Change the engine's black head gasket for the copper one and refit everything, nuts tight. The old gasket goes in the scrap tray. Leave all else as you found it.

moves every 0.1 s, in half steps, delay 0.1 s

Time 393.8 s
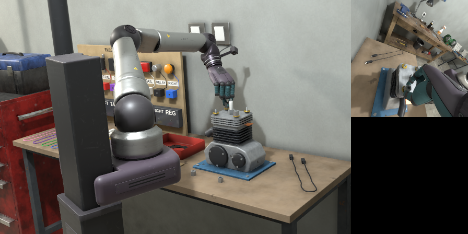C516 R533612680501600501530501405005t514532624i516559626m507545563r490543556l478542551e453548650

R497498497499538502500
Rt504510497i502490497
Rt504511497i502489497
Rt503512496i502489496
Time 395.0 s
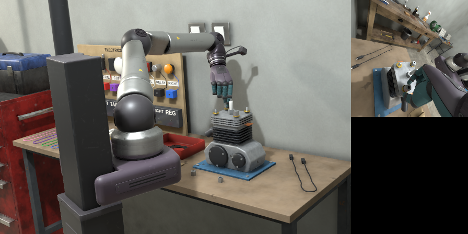C516 R533612681500600500519500402014t515526624i515567625m507544565r490542558l479541553e459550651

R499496496500352500500m500500505r500499504l500499503
R499496496499348498500
R499498496499346498500m499500502r500500502l500500502
R499500496499346498500m499500502r500500502
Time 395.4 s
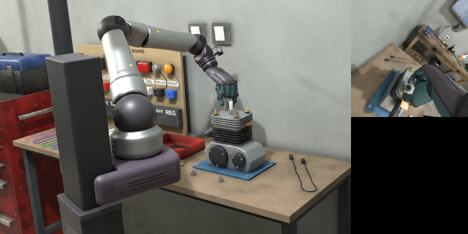C516 R533612680499600500583501444015t515526625i515568625m507544571r490541562l478540556e443538642

R499500496501348498500m500500502r500500502
R497500497501360498500m500500502r500500502l501500501
R498500499502374499500m500500502r500500502l501500501
R498498499502388499500e617426395
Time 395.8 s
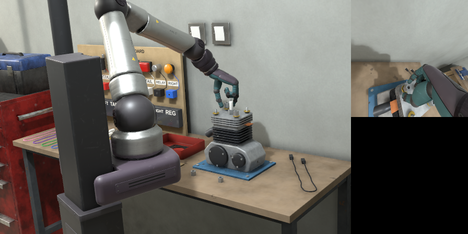C516 R533612680499600499598501521015t515526625i515568625m506543573r490541565l478540558e446520624

R499496498504400499500l500499501e618446407
R499492498504408499500e612462416
R499492498504414499500e607476426
R501492498502416499500e601486436
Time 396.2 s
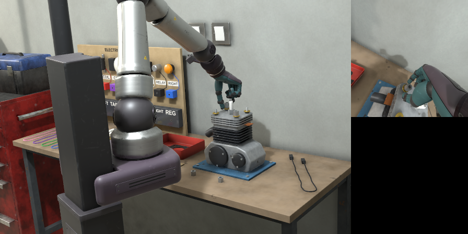C516 R532613680499600499572502570015t515526625i515568625m506543574r490541566l478539560e464510609

R501494498502416499500e599496445
R501494498504414499500
R500494500504410501500
R500494500504394501500e596522481
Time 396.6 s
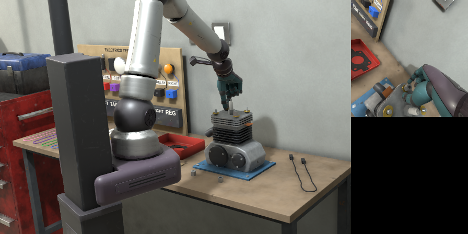C516 R533613680500600498533502594015t515526625i515568625m506543574r490541566l478539560e479508600

R500494500503374503500
R499494498503358503500
R501496498503350503500
R501496496502348501500
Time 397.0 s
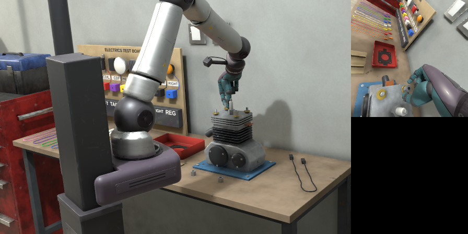C516 R532612681501600499467501594015t515526625i515568625m506543574r490541566l478539560e495513598

R500498494501352502500t500506500i500495500
R500500494501390502500
R500500494499438502500t500506500i500495500
R501500496499488502500t500501499i500498499
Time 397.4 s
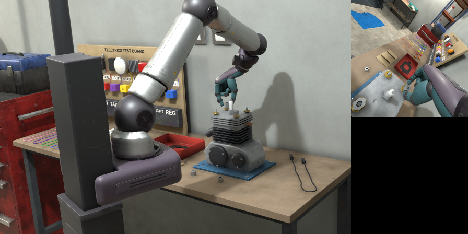C516 R533612681501600501412500547009t515530625i515564626m506543574r490541566l478539560e510524605

R499498496498524501500t500506498i500495498m500500499r500500499l501500499
R499498496500568500500t501512496i502489496m500500497r500500497l501501498e464462474
R499498496500606500500t502519494i503484495l501500497
R499498496500634500500t502519494i502485495m500500497r500500497l501500497
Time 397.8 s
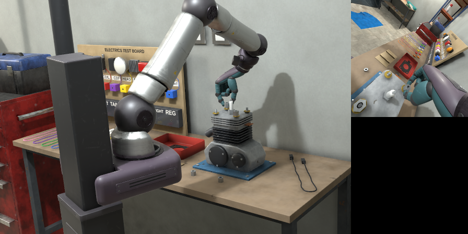C516 R533612681500600500420500560004t514532624i516560624m506543572r490541564l479539558e510524605

R499498496500648500500i502486495m500500497r500500497l501500497
R499498496500650500500t504519494m500500497r500500497
R501498496502648499500t505519493m500500497r500500497l500500498
R499498496501632498500m500500497r500500497l500500498
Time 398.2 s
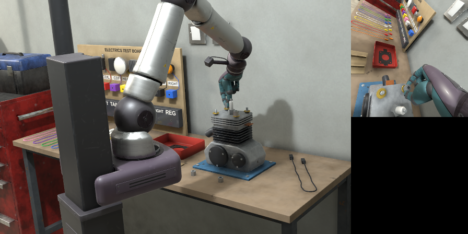C516 R533612681500600499485501599003t513533624i516559624m506544569r490541561l479539555e496513598

R499498496501612498500
R497498497501594498500i502485494m500500497r500501498l500501498
R498498499502586499500
R498498499502582499500e398504554
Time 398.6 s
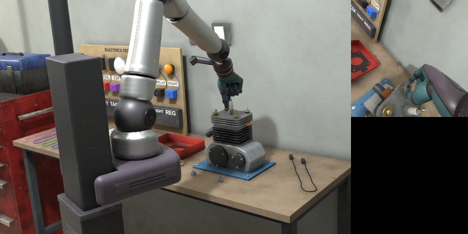C516 R533612680499600499546501589003t514534623i516560624m506544565r490541558l479540552e479508599

R498498499499582498500t505517494i502484494m500501498r499501499l500501499e397514563
R498498499499582498500
R499498498499590498500
R499498498499608498500r500501499l500501499
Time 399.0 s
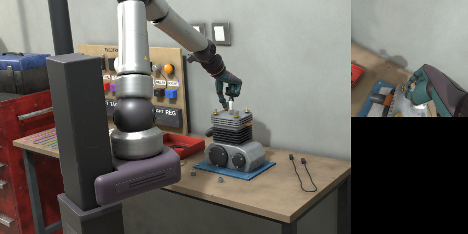C516 R533612680499600500580501561004t514534624i516560624m506545563r490542557l478541551e464509608

R499496498499628496500
R498496499499642496500
R498496501499650496500
R498496501499652496500
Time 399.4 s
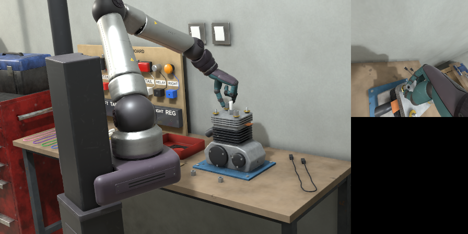C516 R533612680499600500600501497004t516534624i516560624m506545563r490543556l478542550e444522626

R498496501498654499500
R498496501498654499500
R500498500498654501500
R499498498498654501500
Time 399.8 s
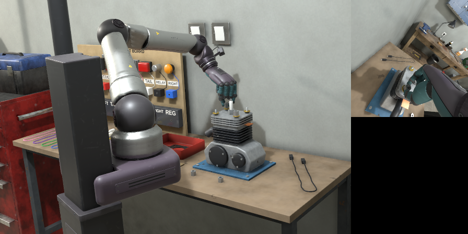C516 R532612680500600501565501424004t515534624i516560624m506545563r490543556l478542550e442541644

R499498498498640501500
R499496498498598501500
hold
hold
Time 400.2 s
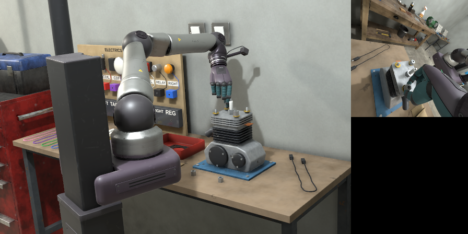C516 R532612681501600500501500400004t514534624i516560624m506545563r490543556l478542550e460552652

hold
hold
Rt504515495i503486495
R499498496500498500500t502507498i501493498
R499498496500488500500t500499500i500501500
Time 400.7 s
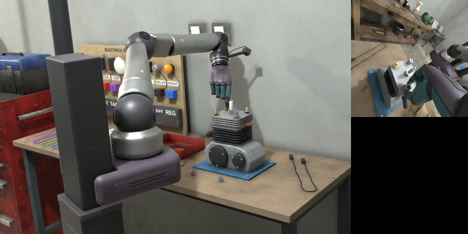C516 R532612681500600500496500400004t515534624i516560624m506545563r490543556l478542550e462553653

R501498496500470500500t500497500i499503500
R499498498500432500500t500496500i500504500
R499498498500396500500e405458469
R498496499500366500500t500497500i500501500m500500501
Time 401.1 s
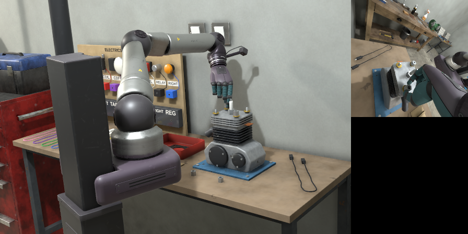C516 R533612680500600500517500401009t515530624i516564624m506545563r490543556l478542550e459552652

R499496496500352500500t500497500i500501500m500499505r500498503l500499501
R499496496499348498500i499502501m500500506r500498506l501498505
R499498496499346498500m500500504r500499505l500498504
R497500497499346498500i499502501m500500502r500500503l501499506
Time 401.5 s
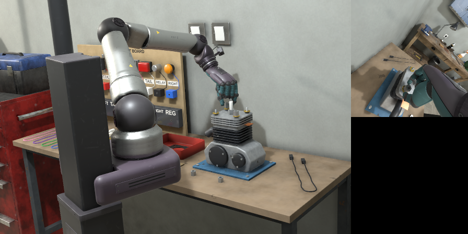C516 R533612680499600501581501442013t515527624i515566625m507544568r490541560l478540553e443540643

R497500497499348498500i500501500m500500502r500500502
R497502497499360498500r500500502l501500504
R497500497501372498500t500499501m500500502r500500502l500500502
R498500499502384499500m500500502r500500502
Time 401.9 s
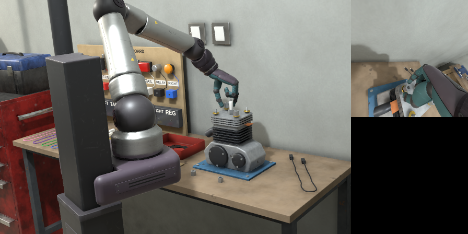C516 R533613680499600499598501518015t515527624i515568625m507544570r490541563l479539559e444521625

R498496499504398499500m500500502r500500502e623438401
R499492498504408499500m500500502e616458413
R499492498504414499500m500500502e607474426
R499494498502416499500m500500502r500499501e603486435
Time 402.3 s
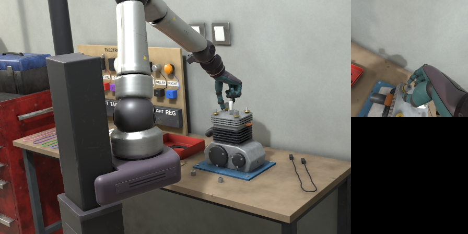C516 R533613680499600499573501568015t515526625i515568625m507544572r490541565l478539559e463510609

R499494498502416499500
R500494500502416499500
R500492500504412501500
R500494500502396501500e598522478
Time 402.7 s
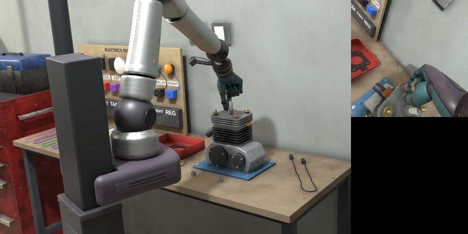C516 R533613680500600498535502594015t515526625i515568625m507544574r490540566l479539559e478508600

R499494498503376503500
R499496498503358503500
R499496498503350503500
R499498496503346503500e604576549
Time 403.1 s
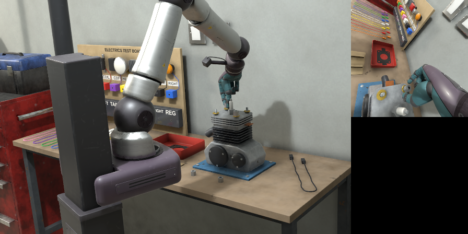C516 R532612681501600499470501595015t515526625i515568625m507544574r490540566l479539559e494513598

R499498496501352502500t500506500i500495500
R500500494501390502500t500507500
Ri500495500
R500500494499484502500t500502499i500499499
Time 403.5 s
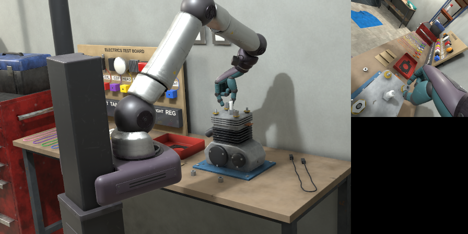C516 R533612681501600500413500550009t515530625i515564626m507544574r490540566l479539559e509524605

R499498496499518502500t501506498i501495498r500500499
R498500499498560501500t502512496i502489497m500500497r500500497l500500498
R499498498500602500500t502519494i503484495l501500497
R499498496500632500500t502519493i502484494m500500497r500500497
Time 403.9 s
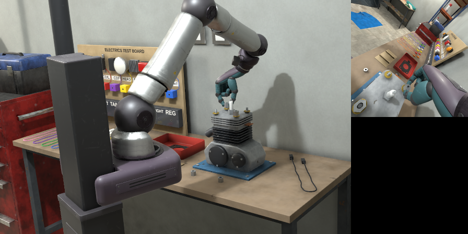C516 R533612681500600500420500560004t515533624i516560624m507544572r490540564l478539558e509524605

R499498496500648500500t502520493m500500497r500500497l501501498
R499498496500650500500t504520493m500500497r500500497l500500498
R499498496501648498500m500500497r500500497l500500498
R499500496501632498500m500500497r500500497l500500498
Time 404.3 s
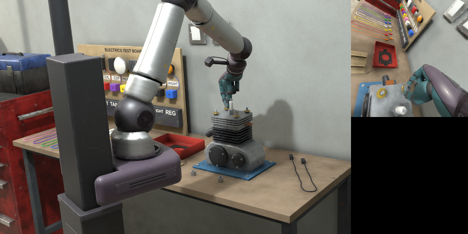C516 R533612681499600499486501599004t513533624i516559624m507544568r490540561l479540555e496513598

R499498496501612498500
R499498496501594498500m500500497r500501498l500501498
R499498498501584498500
R498498499501582498500e397504556
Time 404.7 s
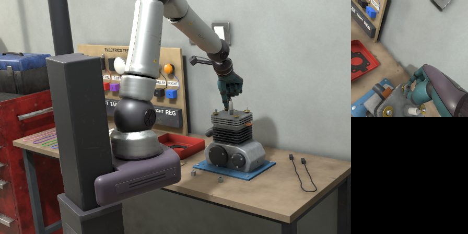C516 R533612680499600499546501589003t514534624i516560624m507544565r490540558l479541553e479508599

R498498499500582500500t504518494i503484494m500501498r500501499l500501499
R498498499499582498500e390524570
R499500498499590498500
R499498498499608498500r499501499l500500499
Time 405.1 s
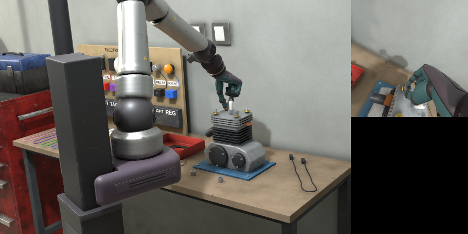C516 R533612680498600500580501560004t514534624i516560624m507545563r490541557l478542552e464510608

R499498498499626496500
R498496499497642497500
R498496499497650497500
R498496499499652496500
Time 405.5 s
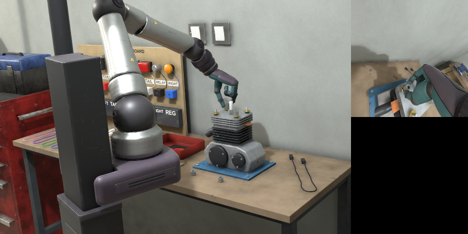C516 R533612680498600500600502497004t514534624i516560624m507545563r490542556l478542551e444521625

R498498499499654496500
R498498499498654499500
R498498501498654501500
R498498501498654501500
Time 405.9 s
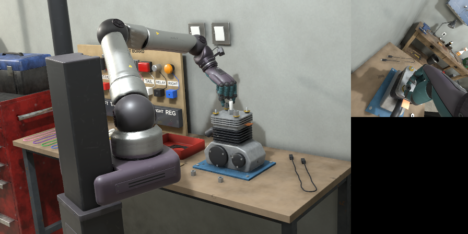C516 R533612680500600501565501424004t514534624i516560624m507545563r490542556l478542551e442541643

R499498498498638501500t506518493r500501499
R499498498496596501500
R499498496499552502500
hold
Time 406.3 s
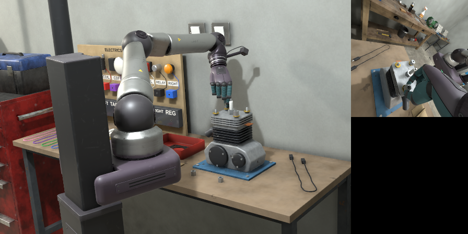C516 R532612681501600500501500400004t514534624i516560624m507545563r490543556l478542551e460552652

hold
hold
Rt504516495i502485495
R499498498500496500500t502507498i501493498
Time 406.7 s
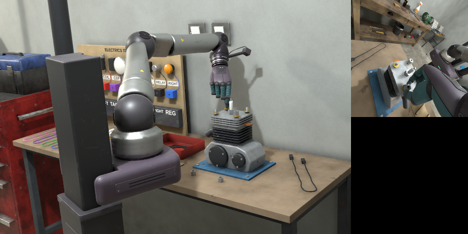C516 R532612680500600500496500400004t515534624i516560624m507545563r490543556l478542551e462553653

R499498498500484500500t500499500i500501500
R499498498500464500500t500498500i500503500e464496497
R499498498500426500500t500496500i500504500
R499498496500390500500
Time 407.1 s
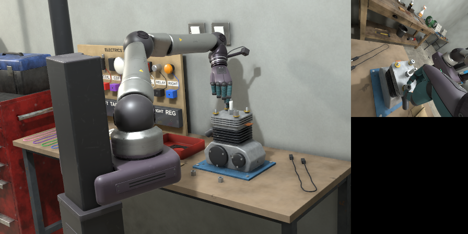C516 R533612680500600500507500400007t515532624i516563625m507545563r490543556l478542551e461552653

R499496496500362500500t500496500m500500501r500500501l500500501
R498496494499350498500t500497500i499501500m500499505r500499504l500499504
R499496496499346498500i499502500m500498507l500499503
R497498497499346498500i499502501m499498508r500498506l501498505
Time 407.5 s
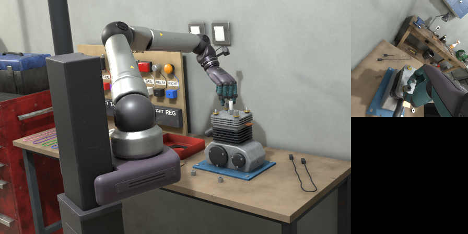C516 R533612680499600501571501429012t515527624i516565625m507544566r490542558l478541553e445543646

R498500499499346498500t500499501i500502501m499498504r500500504l501500503
R498500499499350498500m500500502r500500504l500501503
R498502499501360498500t500499500m500501502r500500502l500500502
R497500497502374499500m500501502r500500502
